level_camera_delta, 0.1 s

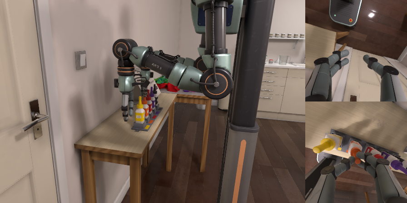R -41 331 1271, -3 99 10, -15 -10 98, 2, tips 0 -10 144, 12 9 145, -12 9 146. L -89 279 769, 0 100 0, -2 0 -100, 34, tips 0 26 145, 12 -25 146, -12 -25 146. Base. Camera 513, 1 28 96, 100 -2 0

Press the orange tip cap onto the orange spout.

R501504500500500499526t500486501i500515501m500514501 L499500500500500500501t500501500i500500500m500500500 B500500500
